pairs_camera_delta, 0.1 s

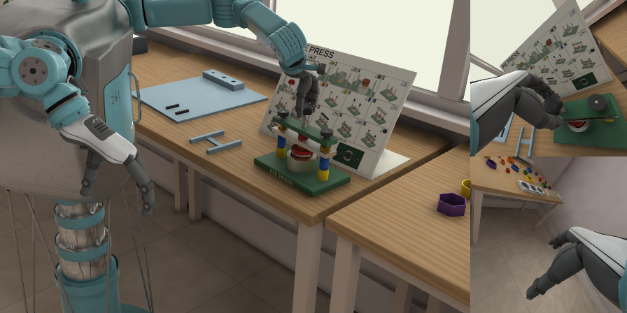R -185 64 887, -2 90 44, 92 19 -34, 96, tips 15 -12 123, 21 106 124, 4 106 125. L 176 -123 1430, 0 89 46, -44 41 -80, 51, tips 15 -13 125, 24 -79 126, 7 -79 125. Base. Camera 710, 1 -90 -44

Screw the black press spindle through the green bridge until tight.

R: position x=+0 y=+0 z=+0 | L: position x=+0 y=+0 z=+0 rotation rx=+0.0 ry=+0.0 rz=+0.1 grip=-9 thumb thumb_x=+0 thumb_y=-5 thumb_z=+0 index index_x=+0 index_y=+5 index_z=+0 middle middle_x=+0 middle_y=+5 middle_z=+0 | base forward=+0 left=+0 turn_left=+0.0
